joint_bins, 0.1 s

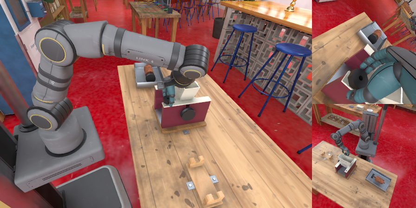R joints 36 20 1 80 34 93 -112, 428 -143 161, 0 0 -100, 25 97 -1, 46, tips 13 10 105, 18 69 105, 3 68 105. Torso joints 436. Camera 154 -511 516, 40 65 -64, 87 -49 4

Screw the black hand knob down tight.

127 127 128 129 128 127 129 145 128 128 128 128 128 128 128 128 128 128
